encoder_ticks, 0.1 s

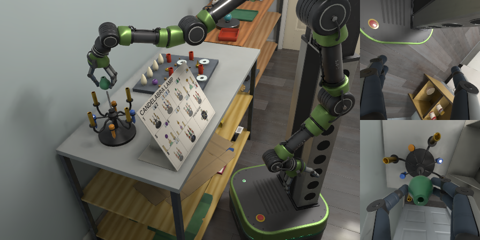R joints -9 57 49 -20 -71 -149, 812 -135 1066, -1 0 -100, -93 36 1, 43, tips 0 -31 145, 12 30 146, -12 30 146. L joints 1 -26 71 -1 -109 -1, 20 222 611, -39 0 -92, -92 0 39, 126, tips 0 75 145, 12 -74 147, -12 -74 147. Torso joints 668. Base. Camera 655 1126 1810, -9 -78 -62, -98 18 -7
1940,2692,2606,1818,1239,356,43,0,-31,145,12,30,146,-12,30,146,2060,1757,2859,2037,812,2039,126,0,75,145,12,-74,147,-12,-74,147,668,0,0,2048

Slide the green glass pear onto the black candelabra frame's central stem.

1940,2688,2606,1817,1242,358,29,0,-22,143,12,22,144,-12,22,145,2060,1757,2859,2037,812,2039,126,0,75,145,12,-74,147,-12,-74,147,668,0,0,2048
